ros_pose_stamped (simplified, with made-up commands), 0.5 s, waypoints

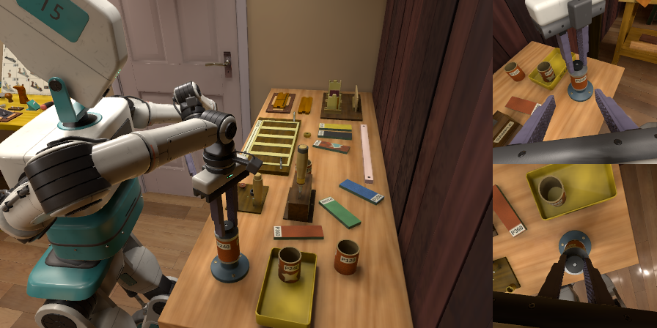R 424 -122 144, 0 0 -100, -59 -81 0, 33. L 380 1 186, 33 -67 -67, -90 -44 0, 76. Base. Camera 538 -739 705, -8 84 -53, 100 7 -4
right_pose: {position: {x: 0.4243, y: -0.1215, z: 0.1445}, orientation: {x: -0.951, y: 0.308, z: 0.001, w: 0.002}}
right_gripper: {position: 0.0327}
left_pose: {position: {x: 0.3798, y: 0.0009, z: 0.1860}, orientation: {x: 0.773, y: -0.485, z: 0.347, w: 0.215}}
left_gripper: {position: 0.0762}
base: {forward: 0.0000, left: 0.0000, turn_left: 0.000}

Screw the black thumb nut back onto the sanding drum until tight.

right_pose: {position: {x: 0.4231, y: -0.1218, z: 0.1444}, orientation: {x: -0.723, y: 0.691, z: -0.001, w: 0.001}}
right_gripper: {position: 0.0292}
left_pose: {position: {x: 0.3795, y: 0.0011, z: 0.1856}, orientation: {x: 0.773, y: -0.485, z: 0.347, w: 0.215}}
base: {forward: -0.0002, left: 0.0001, turn_left: 0.000}
